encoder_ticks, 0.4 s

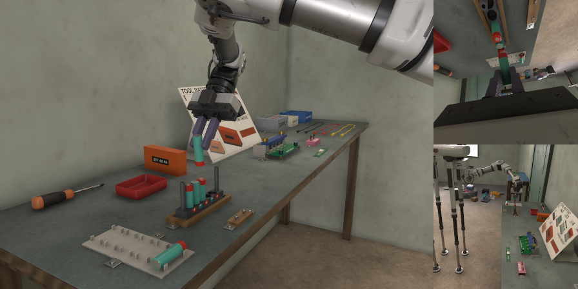R joints -22 113 108 95 83 106 23, 734 -73 166, 0 61 -79, -100 -1 0, 20. Torso joints 638. Base. Camera 320 520 323, 52 -83 -22, -85 -53 -1
1797,3329,3276,3134,2989,3252,2309,20,638,0,0,2048

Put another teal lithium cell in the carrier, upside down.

1959,3311,3380,3025,2990,3314,2297,10,638,0,0,2048
